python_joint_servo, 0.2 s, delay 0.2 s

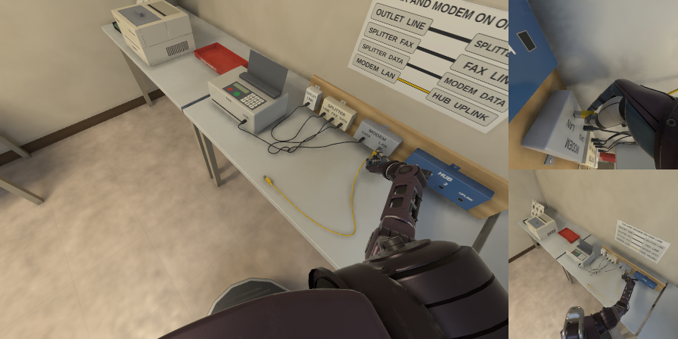R joints 7 29 48 61 53 -49 143, 430 -616 60, 90 -44 -2, 8 20 -98, 0, tips 10 31 105, 13 48 107, 5 38 53, -8 36 47, -18 35 43. Torso joints 685. Base. Head -19 55. Camera 118 -26 655, 54 -18 -82, -32 -95 0
arm.servo_j([0.128, 0.511, 0.838, 1.056, 0.922, -0.849, 2.488])
arm.gripper.move(0.000)
arm.move_thumb(0.010, 0.031, 0.105)
arm.move_index(0.013, 0.048, 0.107)
arm.move_middle(0.005, 0.038, 0.053)
arm.move_ring(-0.008, 0.036, 0.047)
arm.move_little(-0.018, 0.035, 0.043)
torso.move(0.685)
base.move(0.000, 0.000, 0.000)
head.move(-0.327, 0.964)

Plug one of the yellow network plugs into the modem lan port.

arm.servo_j([0.146, 0.529, 0.835, 1.015, 0.935, -0.844, 2.465])
arm.move_thumb(0.014, 0.044, 0.101)
arm.move_index(0.016, 0.035, 0.102)
